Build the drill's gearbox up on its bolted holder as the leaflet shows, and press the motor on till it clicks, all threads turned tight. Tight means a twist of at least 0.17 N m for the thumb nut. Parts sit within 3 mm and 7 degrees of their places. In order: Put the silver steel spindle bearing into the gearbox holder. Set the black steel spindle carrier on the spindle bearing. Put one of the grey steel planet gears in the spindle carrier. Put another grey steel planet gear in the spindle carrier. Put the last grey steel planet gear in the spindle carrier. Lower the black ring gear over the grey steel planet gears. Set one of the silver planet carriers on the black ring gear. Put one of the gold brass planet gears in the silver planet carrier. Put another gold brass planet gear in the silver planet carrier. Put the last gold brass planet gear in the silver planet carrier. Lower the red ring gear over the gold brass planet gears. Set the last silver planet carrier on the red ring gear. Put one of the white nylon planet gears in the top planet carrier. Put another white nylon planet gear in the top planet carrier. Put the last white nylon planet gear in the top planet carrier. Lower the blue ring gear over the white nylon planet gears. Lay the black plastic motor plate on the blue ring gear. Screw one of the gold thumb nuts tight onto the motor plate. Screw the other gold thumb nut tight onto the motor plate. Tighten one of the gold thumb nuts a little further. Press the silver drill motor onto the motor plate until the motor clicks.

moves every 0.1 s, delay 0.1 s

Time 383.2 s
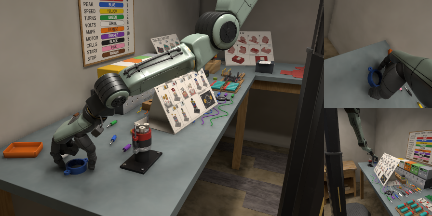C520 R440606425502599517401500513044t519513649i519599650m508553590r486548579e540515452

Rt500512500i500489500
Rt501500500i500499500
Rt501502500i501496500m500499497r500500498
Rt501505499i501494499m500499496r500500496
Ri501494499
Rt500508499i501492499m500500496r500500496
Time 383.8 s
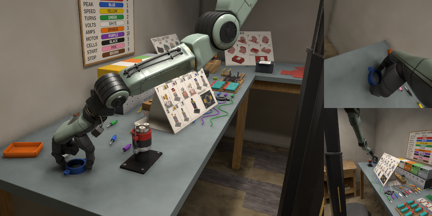C520 R440606425502599517401500513034t520519649i519593650m508552587r486548578e540515452

Rm500500496r500500497
R500497500m500500496r500500497
R500492500m500500496r500501497
R501489500
R501487500t500508499m500500496r500501497
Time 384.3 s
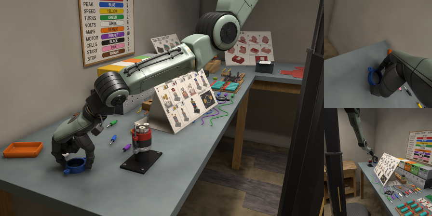C520 R440604425502599517401500513033t519520649i520592650m508552581r486549572e541516453

R505483501
R512478503m500501497r500501497
R519476505
R523474506500499500500
R525474506m500501499r500502499
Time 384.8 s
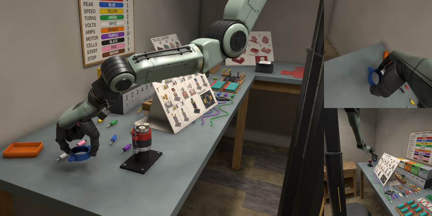C520 R445594426501599517401499513033t519520648i520592650m508553577r486550568e550522457

R528473507501499499500
R531472507501499499500
R535471509500499499500
R539470510500499499500
R541471510501499499500
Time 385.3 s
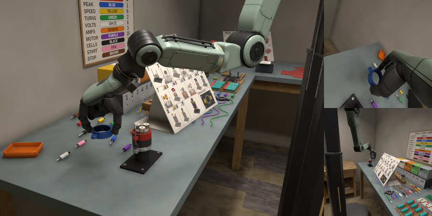C520 R464577431501599516401499511034t519520648i520592650m508554576r486552567e570531467

R541475510501498499500
R537481510
R531490508
R523500505
R515508503501499499500
